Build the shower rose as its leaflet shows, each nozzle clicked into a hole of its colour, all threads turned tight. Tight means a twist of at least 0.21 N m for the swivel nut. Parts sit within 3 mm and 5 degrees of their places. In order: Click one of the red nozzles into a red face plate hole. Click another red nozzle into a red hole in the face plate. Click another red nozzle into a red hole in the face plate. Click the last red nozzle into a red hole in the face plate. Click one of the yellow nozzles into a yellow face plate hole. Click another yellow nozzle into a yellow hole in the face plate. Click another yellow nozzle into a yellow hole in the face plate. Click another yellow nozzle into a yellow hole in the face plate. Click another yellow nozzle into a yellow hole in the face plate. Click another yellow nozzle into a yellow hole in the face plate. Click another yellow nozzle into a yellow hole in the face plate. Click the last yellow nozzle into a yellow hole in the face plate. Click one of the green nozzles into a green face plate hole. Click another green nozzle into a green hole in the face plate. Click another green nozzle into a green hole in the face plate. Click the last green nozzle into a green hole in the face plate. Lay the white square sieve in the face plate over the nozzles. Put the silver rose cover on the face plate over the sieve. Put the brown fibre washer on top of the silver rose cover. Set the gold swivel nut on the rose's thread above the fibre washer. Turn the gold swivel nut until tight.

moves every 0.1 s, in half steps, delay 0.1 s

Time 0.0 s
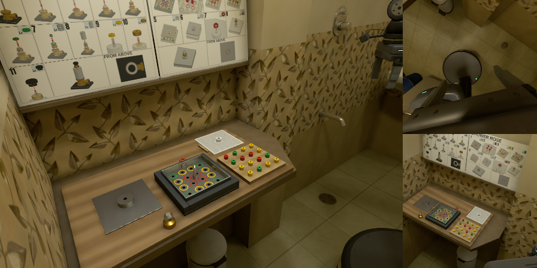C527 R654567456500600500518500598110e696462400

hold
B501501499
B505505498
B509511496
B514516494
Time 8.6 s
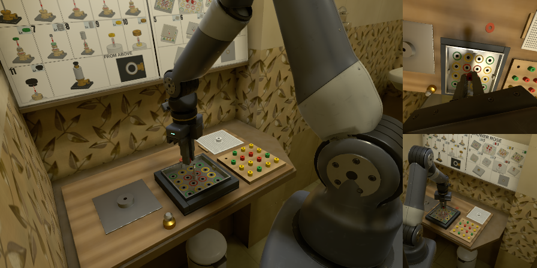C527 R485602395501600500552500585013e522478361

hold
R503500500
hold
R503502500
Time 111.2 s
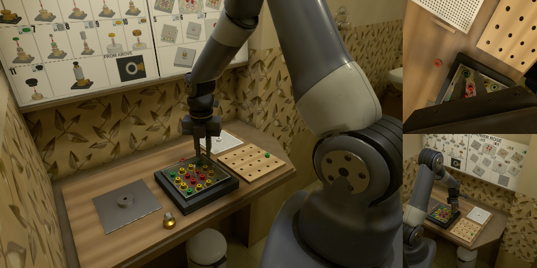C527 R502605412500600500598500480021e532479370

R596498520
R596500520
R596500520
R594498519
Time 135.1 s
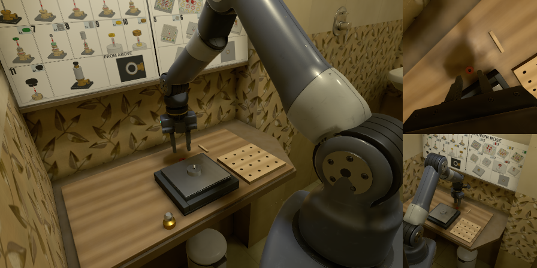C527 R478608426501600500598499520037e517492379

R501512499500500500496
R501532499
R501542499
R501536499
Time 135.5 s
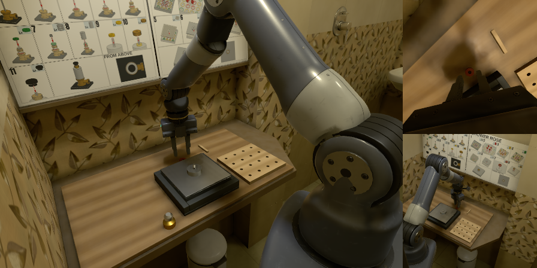C527 R478614426501600500598499520033e515495381

R501524499
R501514499
R501506499
hold
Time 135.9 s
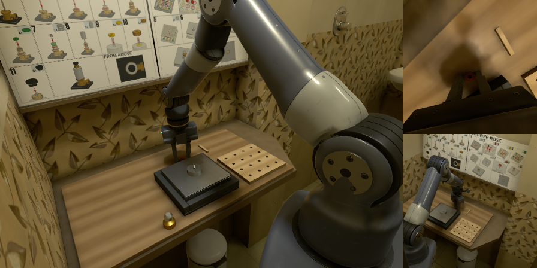C527 R478618426501600500598499520033e514497382

R501500499499500501485
hold
hold
hold
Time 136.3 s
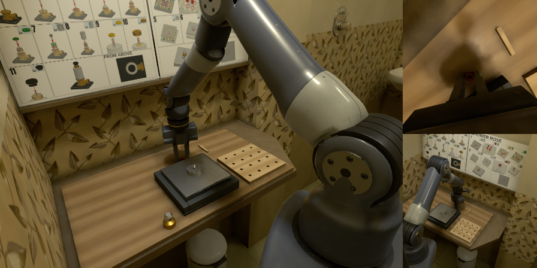C527 R478618426500600499598500520023e514497382

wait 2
R503480500
R503456497
R506428484
R513416468
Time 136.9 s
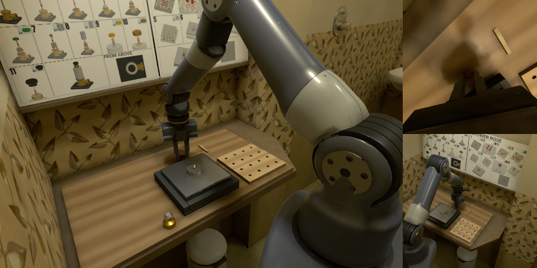C527 R478612425500600499598500520023e517492378

R524428441
R532456415500500500500
R535478402
R538492402
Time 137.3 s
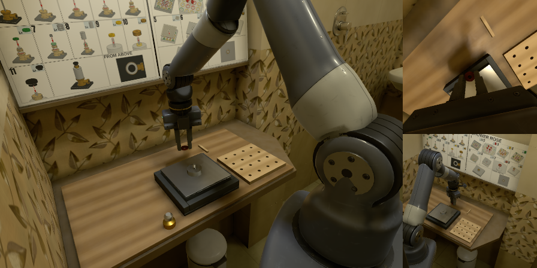C527 R484599411500600500598500520023e524479365

R533498416
R524498435
R514498464
hold
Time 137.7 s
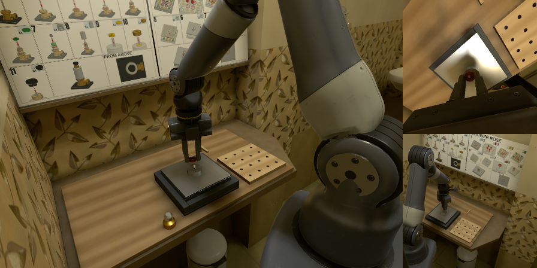C527 R490598394500600500598500520023e528474357

hold
hold
R500506500
R501510499
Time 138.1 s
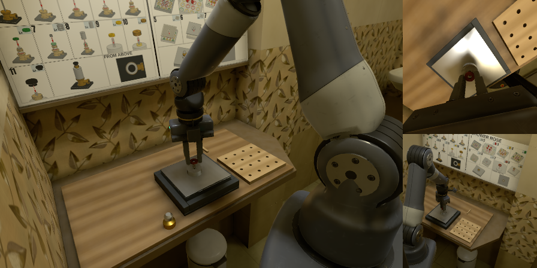C527 R490598394500600499598500520023e527474358

R501512499
R503514500
R501518501
R500520500
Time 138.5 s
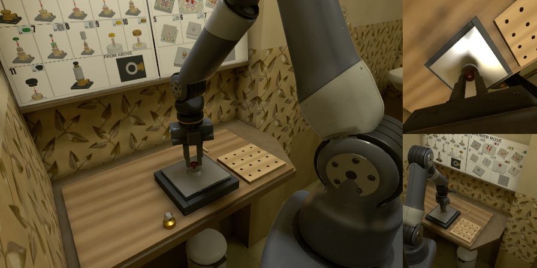C527 R490602394500600499598500520023e525475360

R500512500
hold
hold
R501502499501500499510
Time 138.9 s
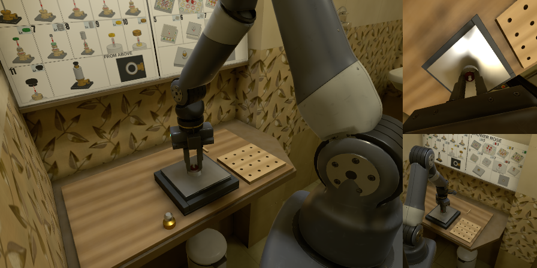C527 R490604394500600500598500520023e525476360

R501502499501500499507
R501502499500500500500
hold
R501488501
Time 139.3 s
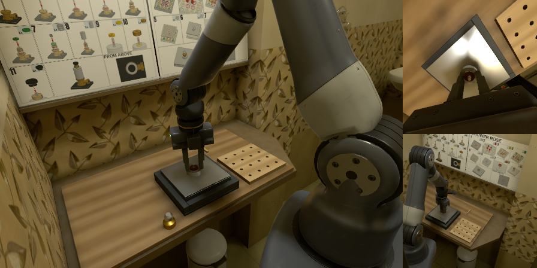C527 R490604394500600500598500520030e525476360

R501466501
R497462489500492500512
R489478468500480500500
R482494454500470500500
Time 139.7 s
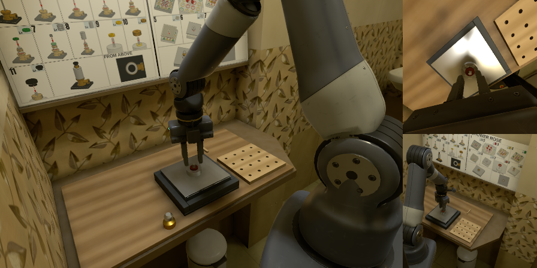C527 R489598391500600500596500527030e527473355

R481500450500466500500
R482500451500466500500
R482498451500466500500
R481498450499466501500
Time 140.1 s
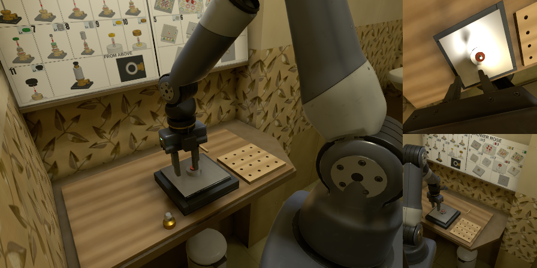C527 R484598380500600501586500551042e526472350

R481500450497468500500
R482500451500468500500
R481500450500466500500
R481502450499466501500
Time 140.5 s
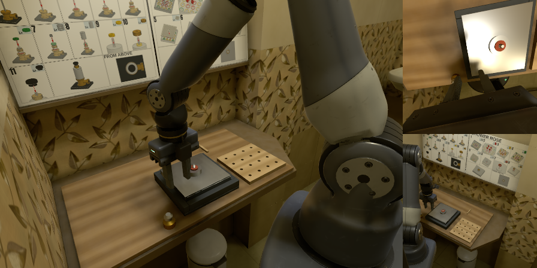C527 R480598369500600500570500571042e524472345

R482506451499466501500
R484510453500468500500
R484518455499468499500
R487526467499470499500
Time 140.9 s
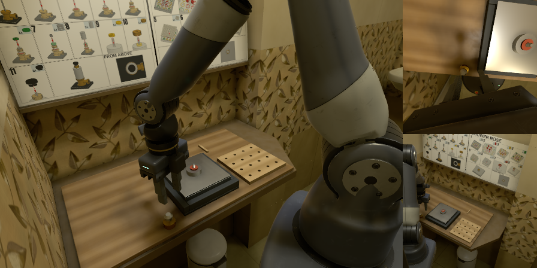C527 R475601358500600500550500587042e520473341

R493528480499478501500
R498522490499486501500
hold
hold
